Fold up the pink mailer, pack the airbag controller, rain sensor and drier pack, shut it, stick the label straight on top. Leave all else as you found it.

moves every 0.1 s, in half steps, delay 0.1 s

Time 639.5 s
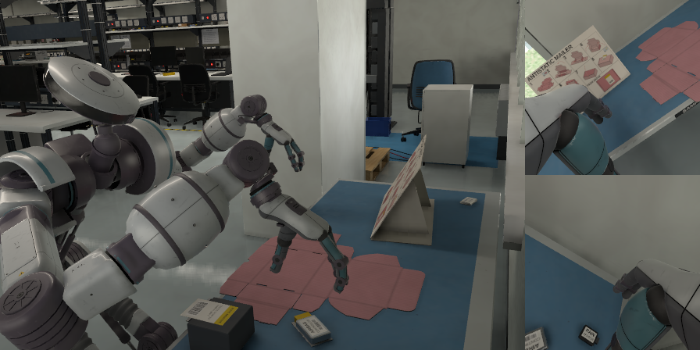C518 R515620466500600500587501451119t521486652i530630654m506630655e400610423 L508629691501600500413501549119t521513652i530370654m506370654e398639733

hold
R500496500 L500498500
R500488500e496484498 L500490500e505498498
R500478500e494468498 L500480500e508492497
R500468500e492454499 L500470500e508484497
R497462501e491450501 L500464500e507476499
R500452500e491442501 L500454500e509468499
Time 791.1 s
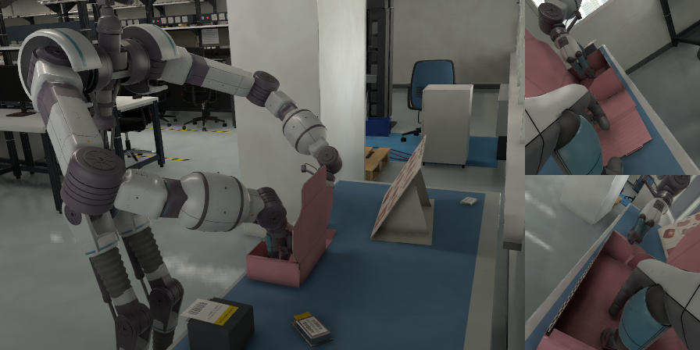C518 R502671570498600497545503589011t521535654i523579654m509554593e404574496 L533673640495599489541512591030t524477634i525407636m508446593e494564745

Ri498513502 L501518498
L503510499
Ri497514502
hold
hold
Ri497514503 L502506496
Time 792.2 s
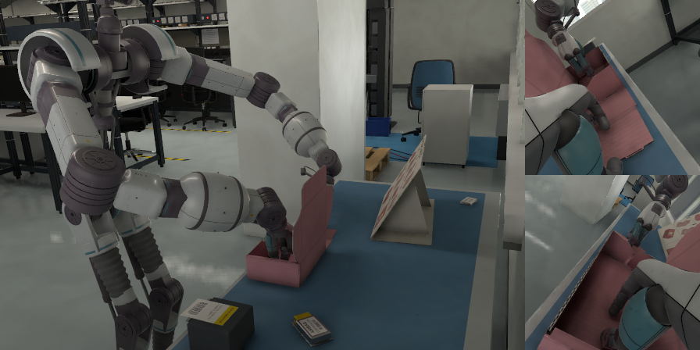C518 R502671570499600497545503589011t521535654i523579655m509554593e404574495 L532674638495599490541511591031t524478634i525407636m508446593e495565743

L498504488t500499501
hold
Ri497518502
Ri497519501 Lt500498499
Lt500497499
R500522500 L499506493491500505500
Ri497519502 L498502495481500510500t499496499
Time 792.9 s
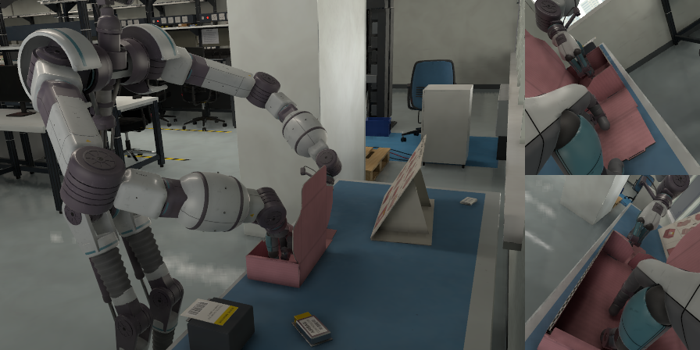C518 R502671570498600497545504589012t521535654i523580654m509554593e404574495 L532674638495599489541512591032t525479635i525407636m508446593e495565743

L498498495471500514500
L500498496467500517500t499496498e479540504
L499496493471500514500
Ri497519503 L497492490t500496498
Ri497520503 L496486488495500502500t500496498
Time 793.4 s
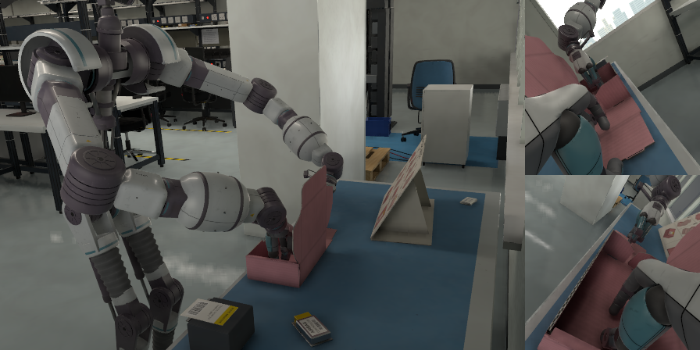C518 R502671570498600497545504589012t521535654i523580654m509554593e404574495 L532672639486595470539533586031t523478635i524407636m508446593e491571745

L495478485502500501500
Ri496521503 L495480485t500495498
L496490488
Lt500496498
hold
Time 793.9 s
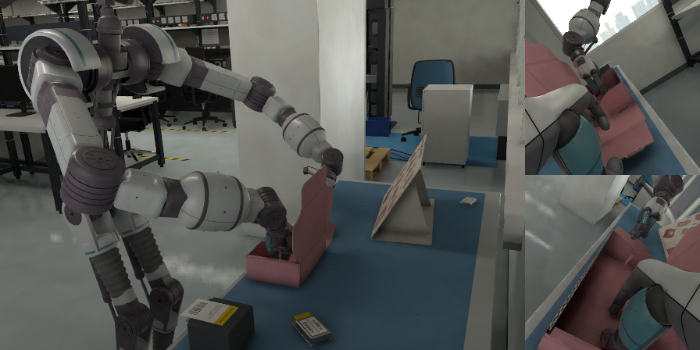C518 R502670570498600497545504589012t521535654i523581655m509554593e404574495 L532667638486594470538533586030t523476634i524407636m508446593e490569747

hold
L496488483505500498500
Ri497520501 L494474478513500494500t501498500
L490458470518500492500t501498500e522452500
L488456465521500491500e526446495
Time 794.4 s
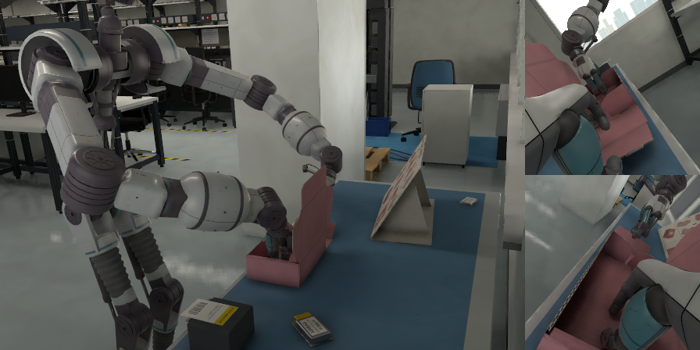C518 R502670570498600497545504589012t521535654i523581655m509554593e404574495 L532664636489596475539527588029t524475633i524407636m508446593e492564748

L486450460521502491500e526448489
L483450456518502492500t500499500e526454485
L482446449512500496500
L479446444504500500500t499500500
L477448439t499500500
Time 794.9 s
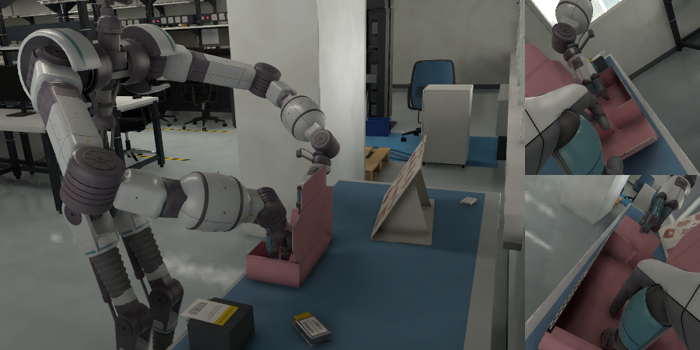C518 R502671570498600497545504589013t521535654i523582655m509554593e404574495 L527651627495599489540512591028t525475634i524407636m508446593e498554745

Ri497518502 L476454436
L475468434e522488468
L475482429t499500500e525492459
L468492418e525498448
L465500410t499501501e527506440
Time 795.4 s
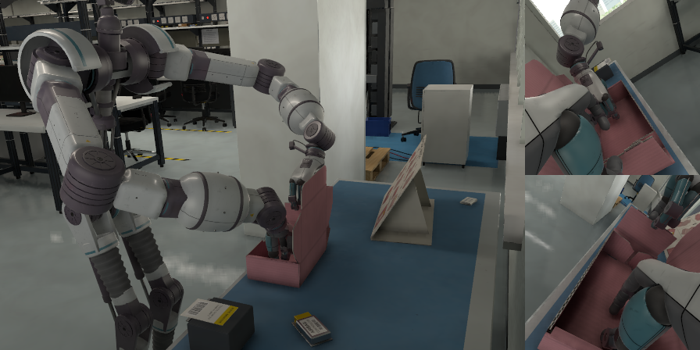C518 R502671570498600497545504589013t521535654i523582655m509554593e404574495 L520642611495599489541512591029t524476634i524407636m508446593e504551736

L466510413e523510438
Ri497517501 L469522427e519516443
L482520454
L492516477
Ri497516502 L500510494t501500500
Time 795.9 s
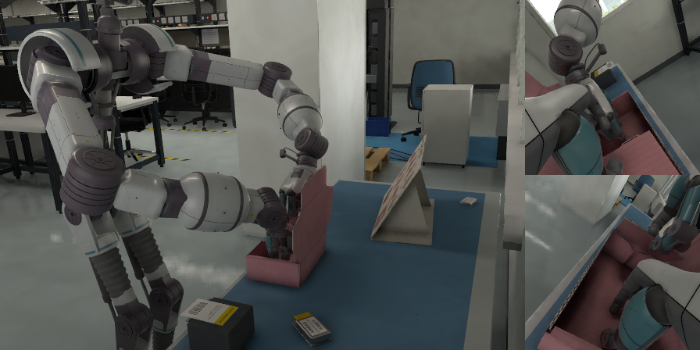C518 R502671570499600497545503589013t521535654i523583655m509554593e404574495 L512644594495599490541511591030t523477635i524407636m508446593e507554724

hold
Ri497516502
Ri497516502 Lt501500499
Ri497515502
L504498506
L510488517
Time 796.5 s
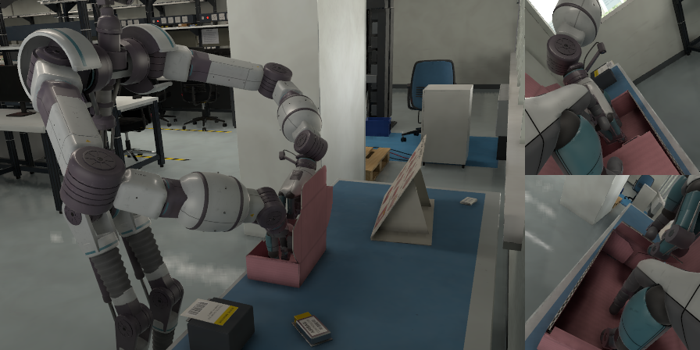C518 R502670570499600497545503589013t521535654i523582655m509554593e404574495 L512645594495599489541512591030t524477634i524407636m508446593e507554724

L515474526
L516462530500502500500
Ri497515502 L521452543500504500500e493472538
L530448564499506502500e485468552
Ri497514501 L542458588501504503500e476472566
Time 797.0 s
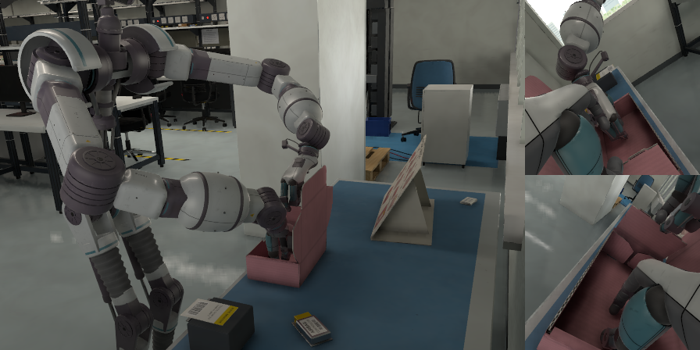C518 R502670570499600497545503589013t521535654i523582655m509554593e404574495 L516634603495599489543512590030t524477634i524407636m508446593e505549733

L550476605e469482572
L553496614e464488572
L554504617e464490567
L555506615e464490561
L551516613e466494551
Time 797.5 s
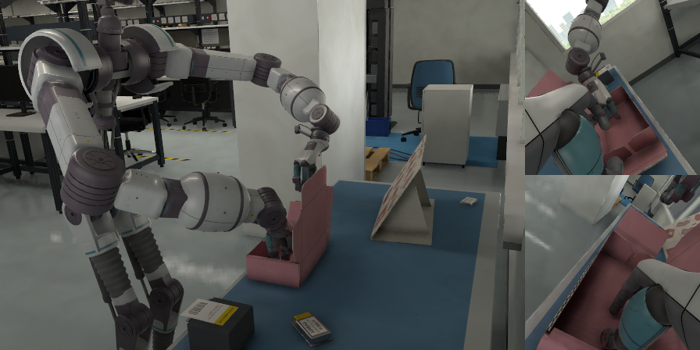C518 R502671570499600497545503589013t521535654i523582655m509554593e404574495 L529631631495599489544513589030t524477634i524407636m508446593e497545751

L546524600e471498540
L539520579e481498527
L525518551
L513510522
Ri497513502
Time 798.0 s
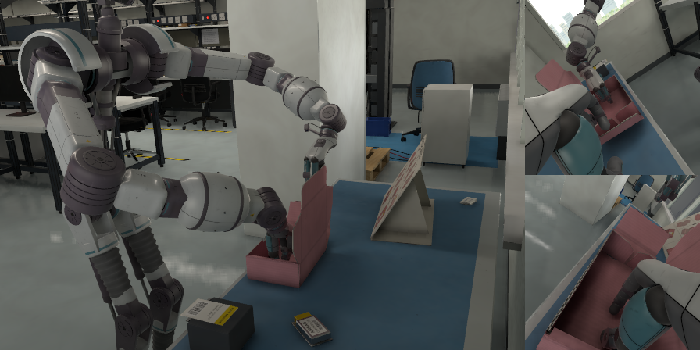C518 R502671570499600497545503589013t521535654i523582655m509554593e404574495 L536635648494599489543513589030t524477634i524407636m508446593e492545758

hold
hold
Lt500500502i500499503
Lt500506510i498491511
Ri498513502 Lt502519518i497478517
Lt501529516i497470513
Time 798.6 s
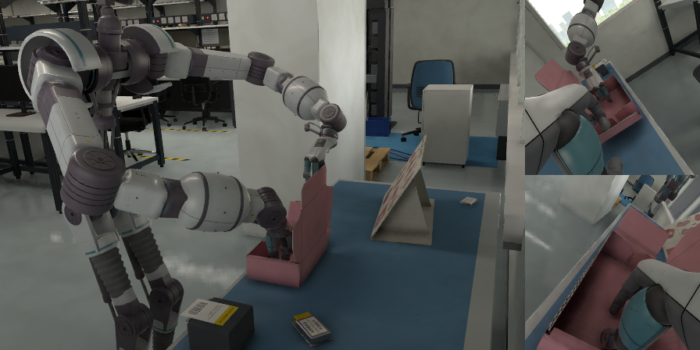C518 R502671570499600497545503589013t521535654i523582655m509554593e404574495 L536635648494599489543512589036t524480640i523401644m508446593e492545758

Ri498513502 Lt498529508i499476505
Lt497518501i500489501
Ri498512502 Lt497507499i501495499
Lt498503499
hold
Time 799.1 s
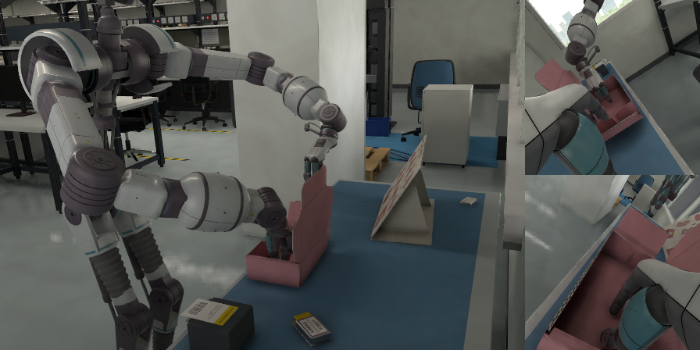C518 R502670570499600497545503589012t521535654i523582655m509554593e404574495 L536635648494599489543512589082t522512652i521372653m508446593e492544758

Li500499500
Lt500501500
L503504499t500493501i500509502
L504510500t500489502i500513502
L504516502497502501500t500487501i500515501
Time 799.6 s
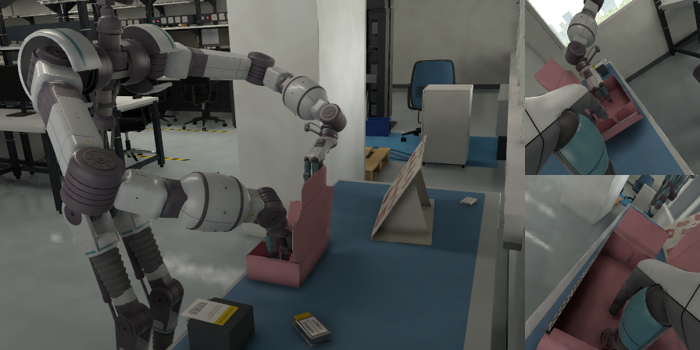C518 R502670570499600497545503589012t521535654i523582655m509554593e404574495 L536635648494599489543512589079t522510652i522376654m508446593e492545758

L504522502497502503500t500488500i500512500
L503522503497502503500t500489500i500511500
L502522501497502503500t500489500i500510500
Ri498512501 L502520501t500489500i500511500
L502522501497502501500t500488500i500506500
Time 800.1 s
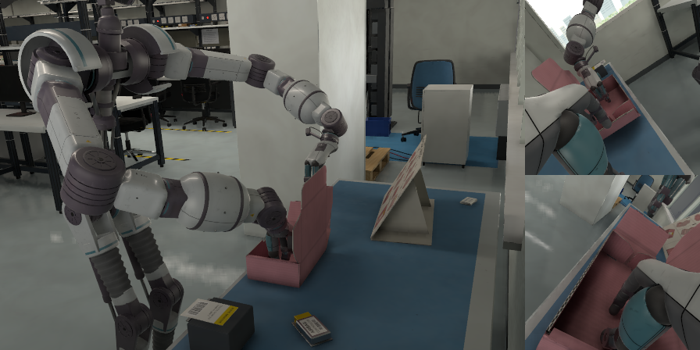C518 R502670570499600497545503589012t521535654i523581655m509554593e404574495 L536639649492599487545515588051t522491653i522395654m508446593e492548757

L504522502496502500500t500490500i500505500
L504522502495502502500t500497500i500505500
L503520503t500498500
L501522503497500503500t500499500
L501520503t500490499i500509499m500500497
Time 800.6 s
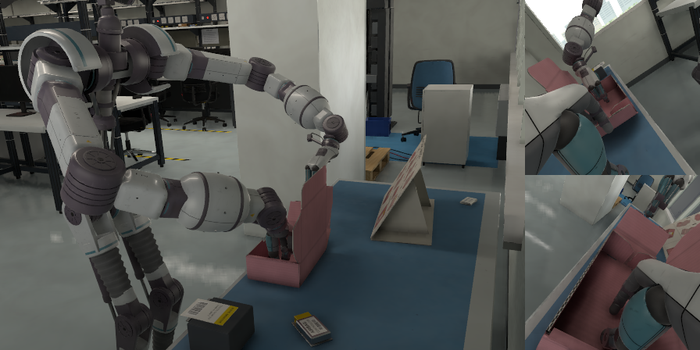C518 R503671570499600497545503589012t521535654i523582654m509554593e404574495 L537644649491598484546518587036t522482653i522404654m508446593e492551756

Ri498512502 L502522501497502501500t500499500i499500500m501500500
L504522502497502501500m500500501
L502522501497502503500e504508491
L501520503497502503500
L504520502497502501500
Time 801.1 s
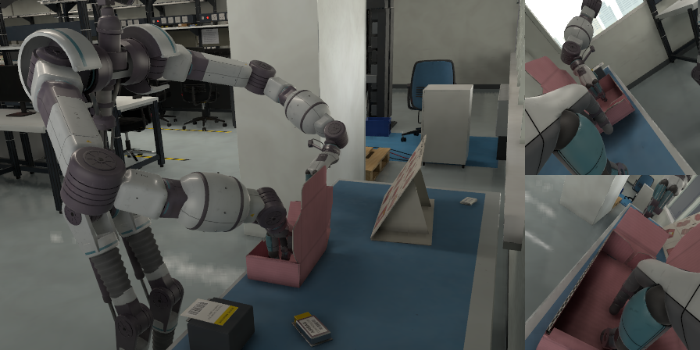C518 R503671570499600497545503589013t521535654i523582655m509554593e404574495 L536649649489598481546522586034t522480653i521404654m508446593e492553754

L502522501497502501500
L495510485
L488496467
Ri498511503 L481484451
L478478443499500502500e512494486
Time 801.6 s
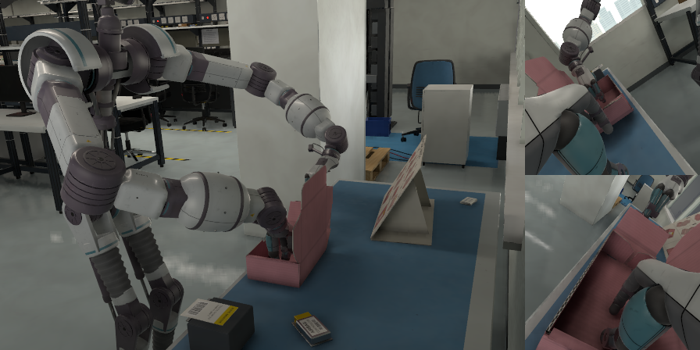C518 R503671570499600497545503589012t521535654i523582655m509554593e404574495 L535650646488597480547523585035t522480653i521404654m508446593e493555752

L472476430494500504500e514498482
L467474416489500506500e514508476
Ri498512501 L463490405486500507500e514524467
L461508400486500507500e515536457
L462526407489500506500e512542453
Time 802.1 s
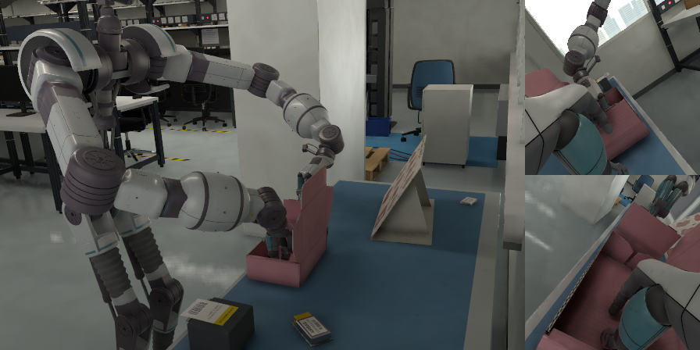C518 R503670570499600497545503589012t521535654i523581656m509554593e404574495 L526645626484595473546531583035t522480653i521404654m508446593e497558745

Ri498513501 L467532417490500504500e510542454
L474536431492498503500e508538460
L476540443e507534462
L480540458511500494500i500497501e518504462
L487534469528502483500t500498500i500500501
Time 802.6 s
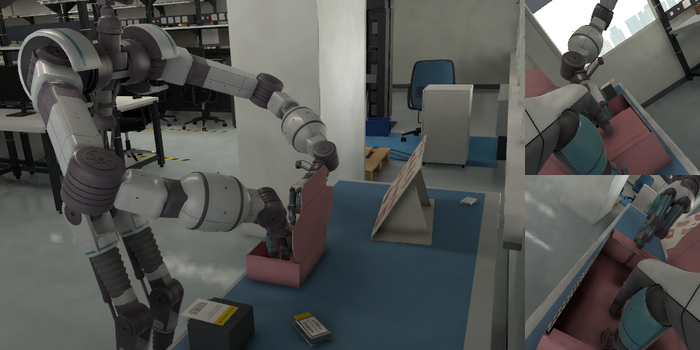C518 R503671570499600497545503589012t521535654i523581655m509554593e404574495 L517653608481593468545537581034t522480653i521405654m508446593e499566734

L493528480542500476500t500495500i501505500
L494530487547500474500t500499500
L499524491544500477500i501506500e547428431
L502524496536500480500i500501500e540438432
L504520502528500483500t500492499i500504499m500500498
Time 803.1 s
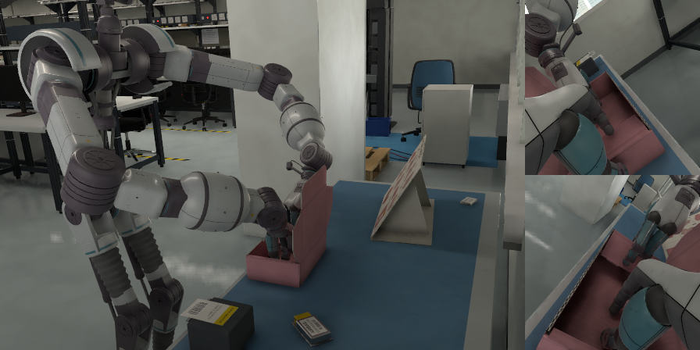C518 R502671570499600497545503589013t521535654i523582655m509554593e404574495 L516660605500600501549499587032t522480653i522410655m508446593e510551719

L503516503522500487500t500493499i500504499m500500497
L505510504516500492500t500493499i500505499m500500497
L507508505513500494500t500496500i500505500m500500497
L507506505509500495500
L507504505506500496500t500497500
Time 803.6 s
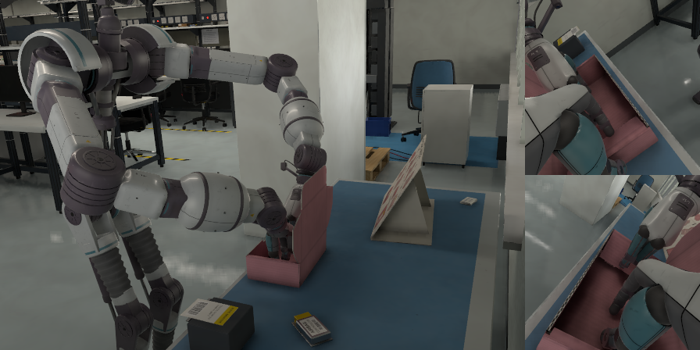C518 R502671570499600497545503589013t521535654i523582655m509554593e404574495 L517663607509598517548481586024t522473653i522411654m508446589e513545712

L506504507t500496500i501506499
L508502507
L508500507497500503500t500497500i501507499
Ri498511502 L508500507494500504500
Lt500498500
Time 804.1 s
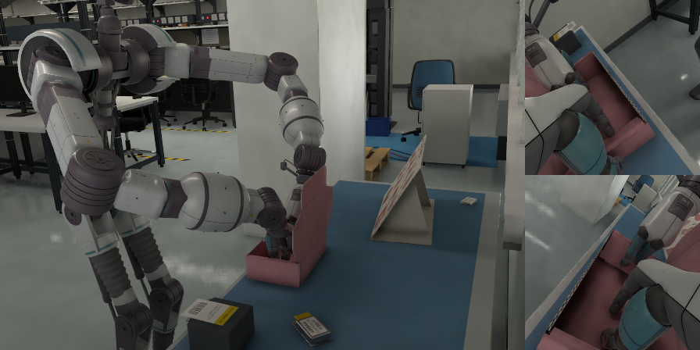C518 R502671570499600497545503589013t521535654i523582655m509554593e404574495 L518662608509598517547481586018t522468653i523414654m508446589e512545714

Li501506499
L504502500499500502500
Lt500498499i501507499
Ri498511501 L504502502
R503502499500500500500 L502502501t500499500
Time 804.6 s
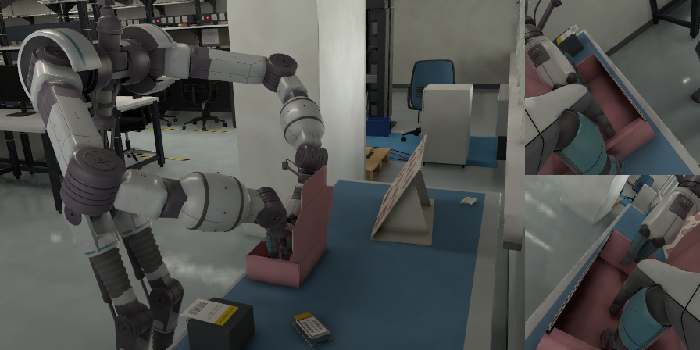C518 R502670570499600497545503589013t521535654i523582655m509554593e404574495 L518662608508598515548483586015t522466652i523415654m508446589e512546714

hold
Lt500498500
Ri500496500 Lt500496499i500505499m500500499
Ri501493499 Lt500494499i500506499
R498506499497500501500i501491499 L499502502497500501500t500493499i501507499
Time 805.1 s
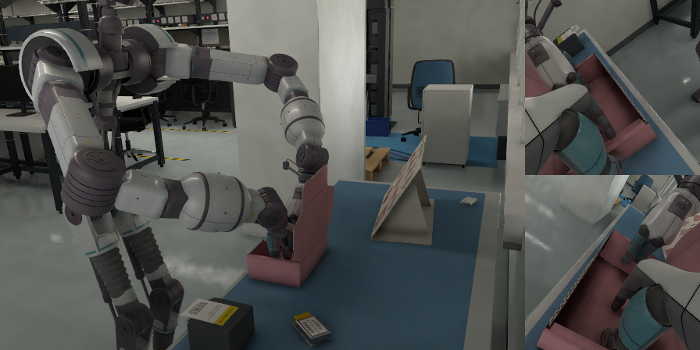C518 R503670570499600498545503589017t521535654i522591656m509554593e404574495 L519662608508599515548483586015t522467653i523418654m508446588e512546715

R496516498494500504500i501492499 L500500506488500508500t500492499i501508499m500500499
R497522497491500505500i501494499 L501500513478500513500t500491498i501509498m500500498
R495524496i501495499 L503500514478500513500t500490497i501509498
Ri501495499 L503500510484500508500t501489498i501510498
L501498503489500506500t502492498i502511497
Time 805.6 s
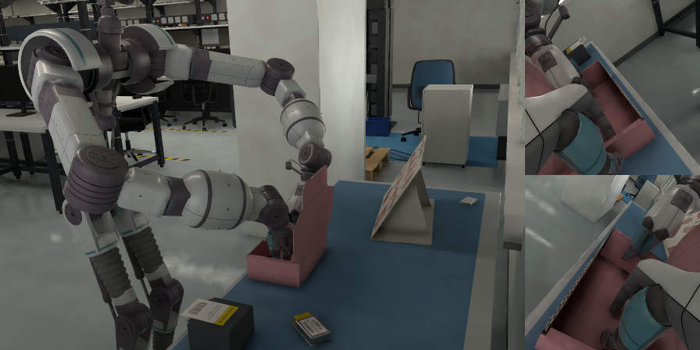C518 R503670570498600495545506589013t521535654i523582655m509554593e405573496 L518662610501600502549497587006t521460651i523422654m509446586e508552724

Ri500496500 L502498501491500505500t502492498i502511497m500499499
Lt502491498i502513497
Ri500495500 L502500501497500501500t502489497m500499498
Lt502488497i502514496
Lt502486496i502516495
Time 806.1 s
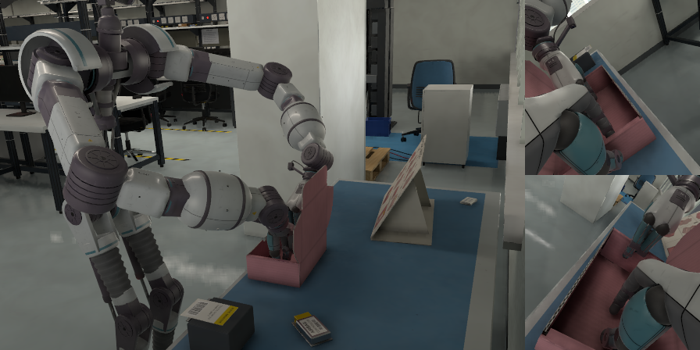C518 R503670570498600495545505589013t521535654i523582655m509554593e405574496 L518661610499600497549503587004t522459652i524424654m509445584e507554726

Ri501495499 Lt502485496m500500499
L501502498t502484495i503518494
L501504498t503483495i503519494m500500499
L501504498499502502500t503482494i503520493m500500499
L502502501495500502500
L502502501494500504500t503480493i504521492m500500498
L502502501494500504500
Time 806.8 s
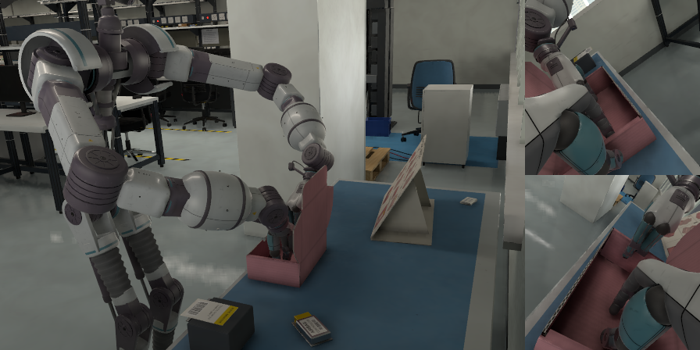C518 R503670570498600495545505589012t521535654i523582655m509554593e405574496 L518661610498600495548506587003t522458652i524425654m509445582e506556727

Lt503478493i504523492
hold
Lt504477492i504525490m500500499
hold
Ri501495500 Lt504476491i505526489m500499499
L501502498499500502500t503478492i503525490m500499499
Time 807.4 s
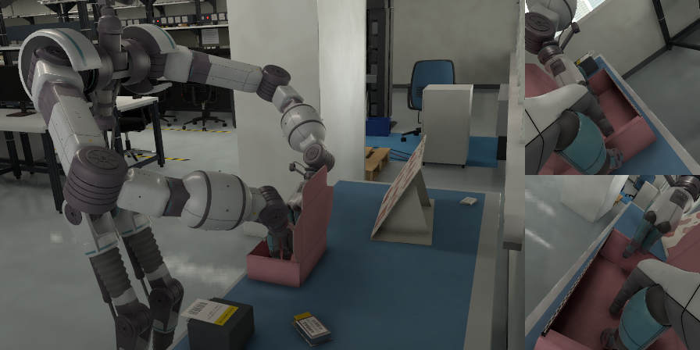C518 R503670570498600495545505589012t521535654i523582655m509554593e405574496 L519661610496600493548508587003t523458652i526425655m509445580e505557728

L498502499494502504500t502480493i502522491
L499500502489502506500t501482494i501520492m500500499e491512511
L504498502486500507500t503484495i503519494
L506498502488500508500t503485495i503518494
L506498502488500508500i503517494
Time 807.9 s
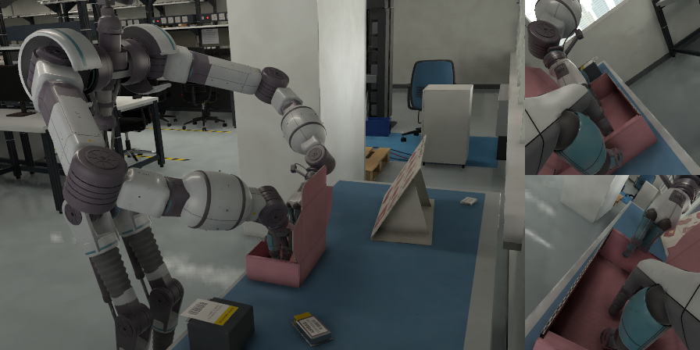C518 R503670570498600495545505589011t521535654i523579655m509554593e405574496 L518661610491598485548518586003t522457652i524425655m509444579e503560730

Ri500498500 L506498502487500506500t503486496
Ri500499500 L506498502490500504500
L504498502494500504500
Lt502488496i503516494
Ri500500499 L502500501
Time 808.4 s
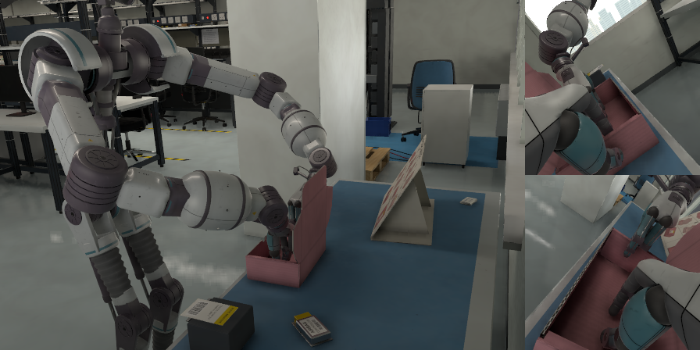C518 R503670570498600495545505589011t521535654i523579655m509554593e405573496 L519661610487597478547525584003t523457652i524424655m509444579e501564732

Li502516494
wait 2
Ri499500501
Lt502489497i503516495
L502500496503500499500t501495499i501508498
Ri499501501 L499498493508500497500t500500499i499500500
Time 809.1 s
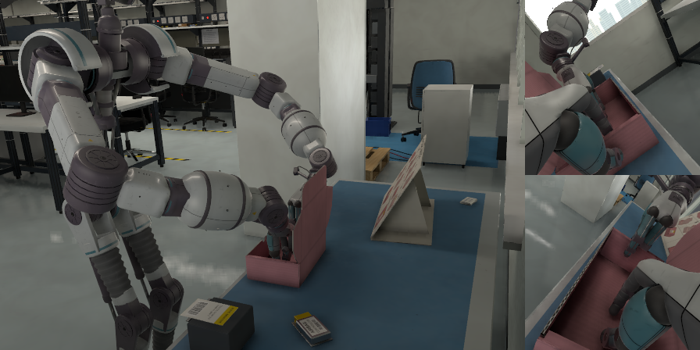C518 R503671570498600495545505589012t521535654i523580654m509554593e405573496 L519661610488597478547525584003t523457652i524424655m509444579e501564732

L496500490514500493500t500501500i500499500
L495506485522500489500t500499500i500501500
Ri499502501 L495510485528500485500i500501500
L493514484530500484500t500498499i500500499e536446448
L493518484530500484500t500500499i500497499e537446440
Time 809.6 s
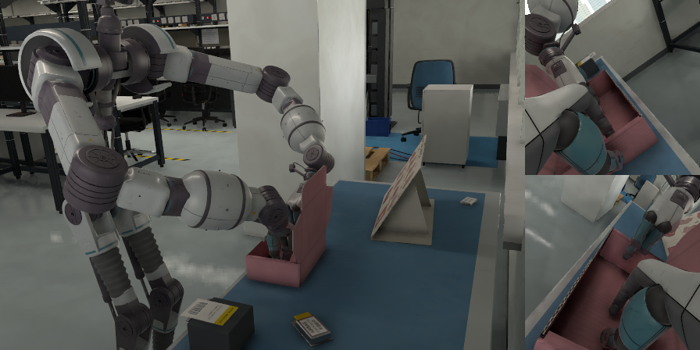C518 R503670570498600495545506589011t521535654i523580655m509554593e405573496 L518662609498600496549504587009t523462653i523422655m509444578e507555725

Ri499503501 L495518485528500483500t500504499i499493499m500501505
L496518488528502485500t499504500i499492500
L497512490525502486500m500501514
Ri499504501 L500508494519500490500t500489498i502511498m500501509
L503506499511500494500t501477494i504524494m500500503
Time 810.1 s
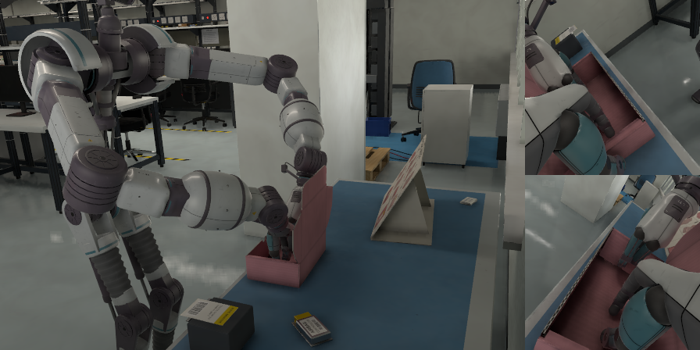C518 R503670570498600495545505589012t521535654i523580655m509554593e405573496 L517665607510598517548480586017t522468653i523415654m509446590e513546711

L504504502t502469491i505531491m500500496
L504500502500500500500t502471491i503522493
L504498502497500503500m500500496
Ri499505501 L504498502492500503500m500500496
L504498502489500506500t502473491i503518493m500500496
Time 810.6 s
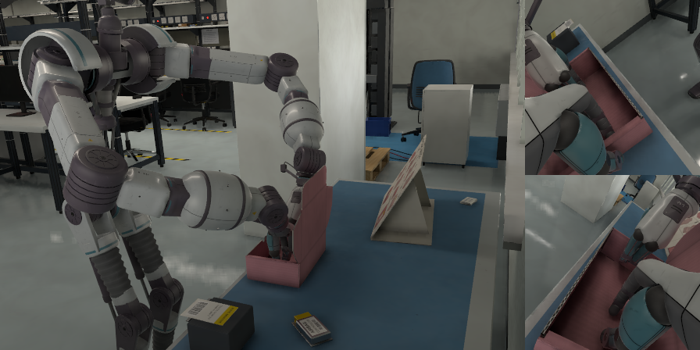C518 R503670570498600495545505589011t521535654i523580655m509554593e405573496 L518665609510598517548480586000t522459652i525431652m509445585e513546713

L504496502488500508500t503474491m500500496
L505496504488500508500t503473490i502510496m500500497
L505496504485500509500m500500497e487514532
L503496503486500507500i502511496m500500497
Ri499505500 L505494504489500506500
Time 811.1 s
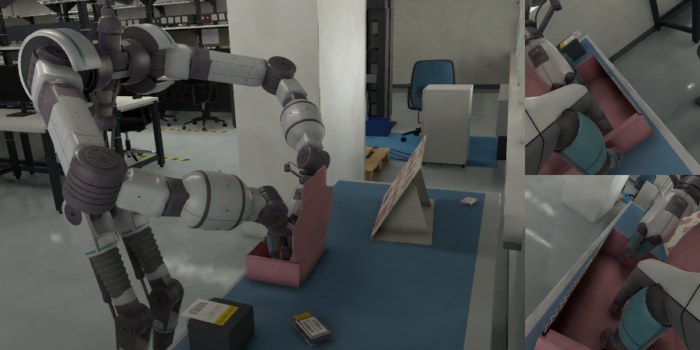C518 R503670570498600495545505589012t521535654i523581655m509554593e405573496 L518664609504600508549491587000t523457652i526433651m509442580e510549719

Lt503472489i502515494
Lt503473490i503517493
Li503518493
Ri499505502 Li503519493
hold
hold
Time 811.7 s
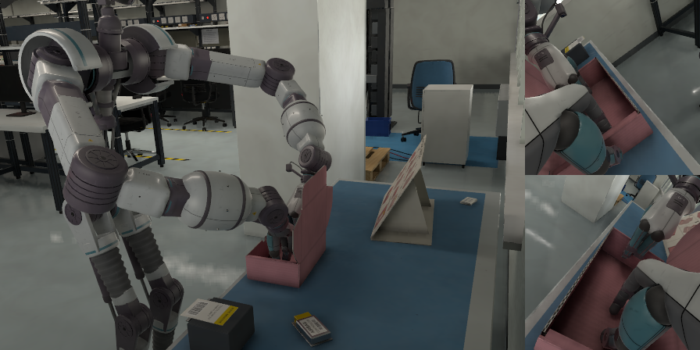C518 R503671570498600495545506589012t521535654i523581654m509554593e405573496 L518664610503600505549494587000t522455652i525431653m509444579e509550721

hold
L501500503491500505500t502481493i502513494
L504502506483500510500t501494499i501504499
L503504510480500513500t500500499i500499500
L503504508480500513500t500501500
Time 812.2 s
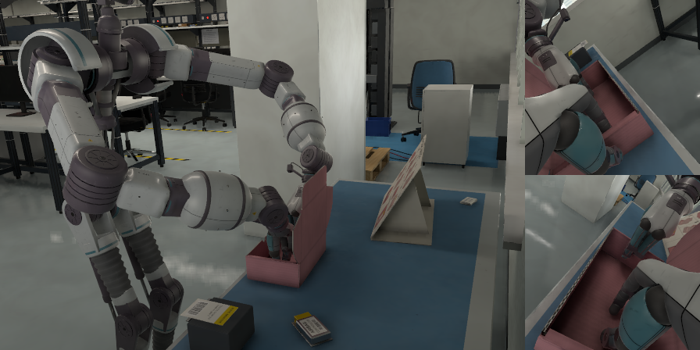C518 R503670570498600495545505589012t521535654i523581655m509554593e405573496 L519664610499600497549503587000t522456653i525430653m509443579e506555725

L502504505480500511500i500500499
L500502504480500511500t500501500i500500499
L501502503483500510500i500499500
L502504501486500507500t501501499
L503508499491500505500
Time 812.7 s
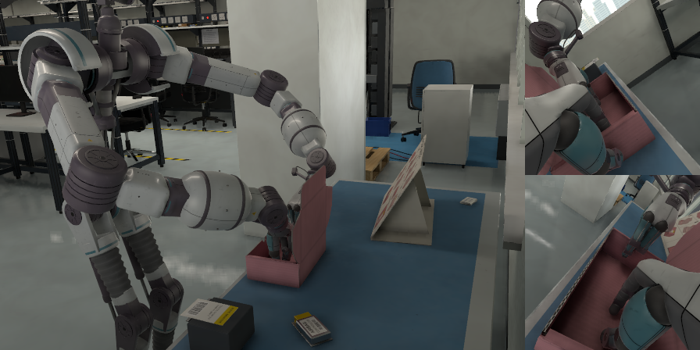C518 R503670570498600495545505589012t521535654i523581655m509554593e405573496 L518663610490598481548521585002t522458653i524428653m509444579e501564731

L500514500
Ri499505502 L502518501i500501500
L503522503e502502494
L503522503504498500500t500499500e507496494
Ri499505501 L503522503510498497500
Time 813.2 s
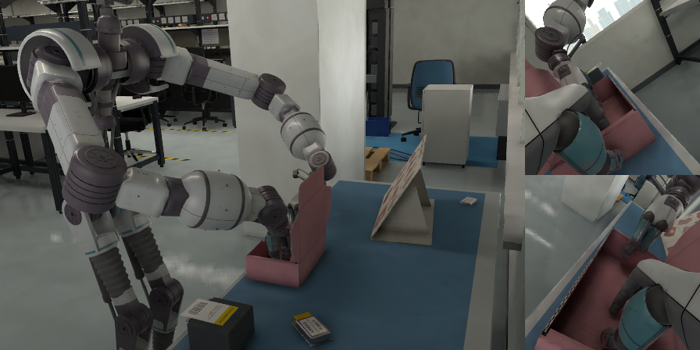C518 R503670570498600495545505589012t521535654i523581655m509554593e405573496 L518664610489597478548524584004t523459652i525428653m509443577e501564731

L502520505510500497500
L504518506510500497500m500502502
L504518506510500497500t500499500m500502503
L504518506512500496500
L504518506512500496500m500502503
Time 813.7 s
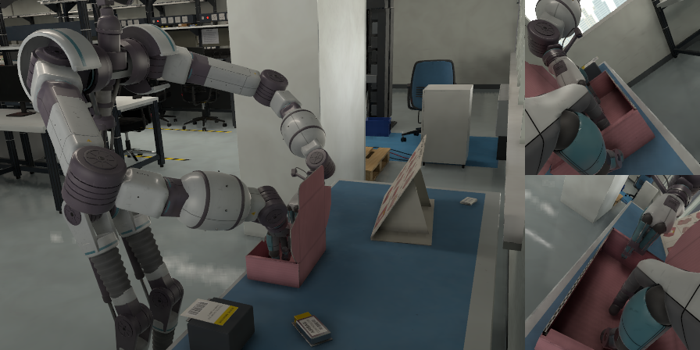C518 R503670570498600495545505589012t521535654i523581655m509554593e405574496 L519664610493599485549516586002t523458652i525428654m509443577e504560729

L504518506510500497500i500501499
L504518506506500500500i500502499m500501503
Li500503499m500501504
Ri499506500
Li500504499
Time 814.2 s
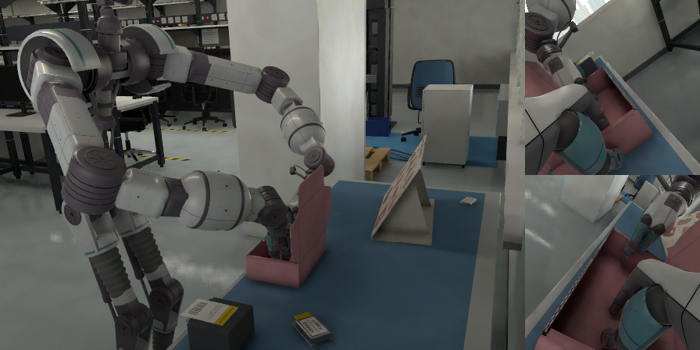C518 R503670570498600495545505589012t521535654i523581655m509554593e405574496 L519664611496599490549511586003t523458652i524427654m509444578e505558728

hold
Ri499505501 L503522503501500503500i501505498
L502528505498500504500
L504530506498498506500i501506498
Ri499504502
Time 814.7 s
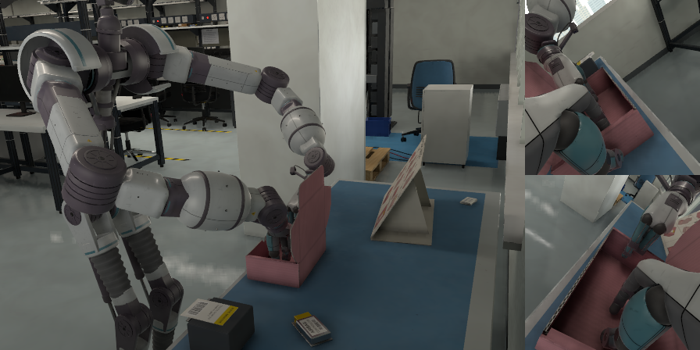C518 R503671570498600495545505589013t521535654i523582654m509554593e405574496 L519664610495599488549513586002t523458652i524428653m509444577e504560729

L504522506t499506501i499498500m500501507
L502512505503500503500t499507501i499495501m500502515
Ri499504501 L503500503i499493501m500501514
L502492501i498493501m499499519
R497520497 L500484496504500502500i499494501m499497516e509480495
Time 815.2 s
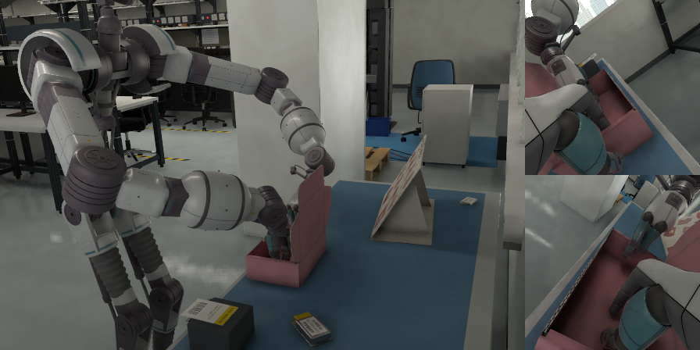C518 R503670570498600495545505589012t521535654i523580655m509554593e405574496 L519662611494599487548514587010t522464653i523422654m509447588e504559730

R495516496 L499474491510500497500i500497501m499497513
R496508498497498503500 L499466491513500494500m499498508
R496498498i499505501 L500458494516500493500i500501500m500502498
R496482500 L501456498513500494500m500503495
R494462500497498501500 L499452497510502496500m501502494e513452490
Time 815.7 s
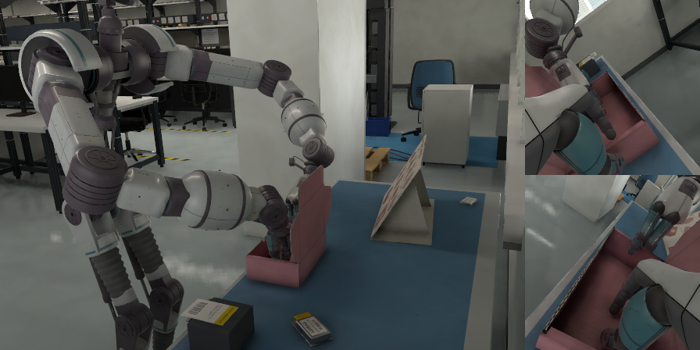C518 R502670569497600494545507589014t521535654i522585656m509554593e405572495 L519654610498600496548505587013t522465653i523418655m508445601e507549729

R487436499497494501500i500497499e495460481 L496462505507496499500t500504501i500496500
R480412496499490502500i501496499e489450474 L495478513506484502500t500507501i499493500m500501497
R480408496501490503500e487452473 L492492525502468505500t500507500m500500498
R484422498502492501500e489462478 L494488532499454508500m500500498
R486446486501498503500t500497500i500502500 L494486541498446510500
